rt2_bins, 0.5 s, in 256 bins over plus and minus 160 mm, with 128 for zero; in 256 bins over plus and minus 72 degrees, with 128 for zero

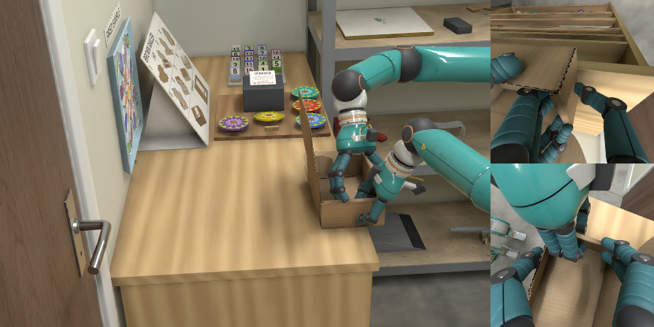R 576 74 66, -8 54 -84, 92 36 14, 88, tips 0 -53 146, 12 51 146, -12 53 147. L 584 104 28, 41 -20 -89, 8 98 -19, 3, tips 0 10 144, 12 -11 145, -12 -10 146. Base. Camera 820 1253 801, 0 -88 -48, -100 2 -4

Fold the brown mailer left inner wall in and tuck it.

0 128 125 127 128 136 126 71 128 127 128 128 130 128 128 129 128 128 128 128 128 128 128 255 128 128 128 128 128 128 128 128 128 128 128 128
